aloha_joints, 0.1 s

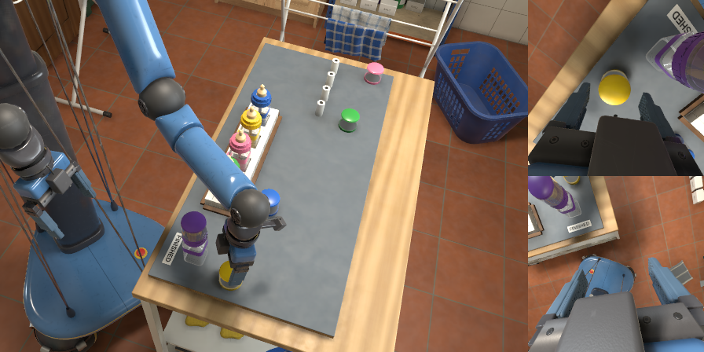R joints -29 -5 138 0 -114 0, 375 -54 1110, 28 16 -95, 48 -88 0, 94. L joints 0 27 64 8 -95 -114, 583 187 936, -6 -13 -99, -91 41 0, 76. Torso joints 831. Base. Camera 985 -129 1950, -44 42 -80, 62 79 7
[0.001, 0.473, 1.116, 0.134, -1.651, -1.989, 0.81, -0.499, -0.082, 2.409, 0.002, -1.996, 0.002, 1.00, 0.831, 0.000, 0.000, 0.000]

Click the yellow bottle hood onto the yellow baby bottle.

[0.001, 0.481, 1.057, 0.133, -1.601, -1.996, 0.81, -0.498, -0.081, 2.408, 0.002, -1.996, 0.001, 1.00, 0.831, 0.000, 0.000, 0.000]
